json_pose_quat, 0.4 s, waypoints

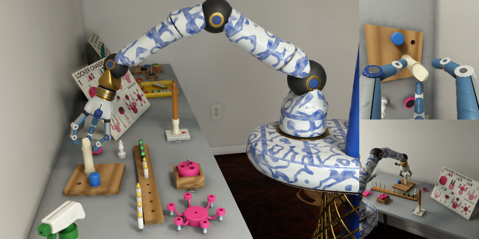R 714 156 133, 37 26 -89, 91 -29 29, 54, tips 0 -34 147, 30 18 147, -31 18 147. Camera 246 1168 623, 16 -92 -37, -99 -16 -3
{"arm": {"position": [0.714, 0.156, 0.133], "rotation": [0.009, 0.768, 0.596, 0.233], "gripper": 0.054, "thumb": [0.000, -0.034, 0.147], "index": [0.030, 0.018, 0.147], "middle": [-0.031, 0.018, 0.147]}}

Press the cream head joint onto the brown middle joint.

{"arm": {"position": [0.714, 0.156, 0.092], "rotation": [0.009, 0.768, 0.596, 0.234], "gripper": 0.039, "thumb": [0.000, -0.025, 0.147], "index": [0.024, 0.014, 0.147], "middle": [-0.024, 0.014, 0.147]}}
